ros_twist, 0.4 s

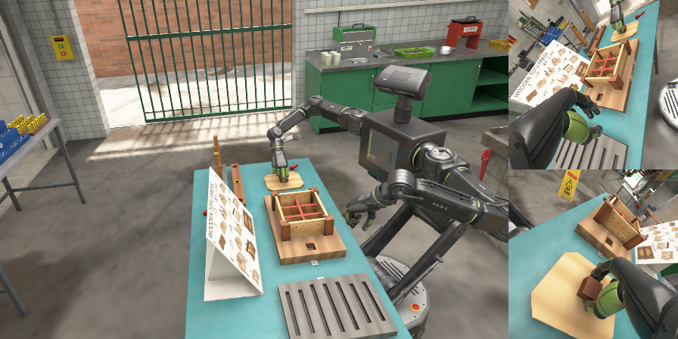R 366 -354 30, 0 0 -100, 23 97 0, 35, tips 15 22 124, 24 72 125, 7 72 125, -10 40 63, -21 39 57. L 403 268 197, 0 1 -100, -50 87 1, 19, tips 15 -30 125, 24 -64 126, 6 -64 125, -10 -41 66, -22 -39 59. Base. Camera 997 945 903, -30 -82 -49, -92 38 -6

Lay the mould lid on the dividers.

right_twist: {linear: {x: 0.001, y: -0.001, z: 0.029}, angular: {x: 0.00, y: 0.00, z: 0.00}}
right_gripper: {position: 0.020}
right_thumb: {thumb_x: 0.000, thumb_y: 0.000, thumb_z: 0.000}
right_index: {index_x: 0.000, index_y: 0.000, index_z: 0.000}
right_middle: {middle_x: 0.000, middle_y: 0.000, middle_z: 0.000}
right_ring: {ring_x: 0.001, ring_y: 0.002, ring_z: -0.009}
right_little: {little_x: -0.001, little_y: 0.000, little_z: -0.008}
left_twist: {linear: {x: 0.000, y: 0.000, z: 0.000}, angular: {x: 0.00, y: 0.00, z: 0.00}}
left_gripper: {position: 0.019}
left_thumb: {thumb_x: 0.000, thumb_y: 0.000, thumb_z: 0.000}
left_index: {index_x: 0.000, index_y: 0.000, index_z: 0.000}
left_middle: {middle_x: 0.000, middle_y: 0.000, middle_z: 0.000}
left_ring: {ring_x: 0.000, ring_y: 0.000, ring_z: 0.000}
left_little: {little_x: 0.000, little_y: 0.000, little_z: 0.000}
cmd_vel: {linear: {x: 0.000, y: 0.000}, angular: {z: 0.000}}
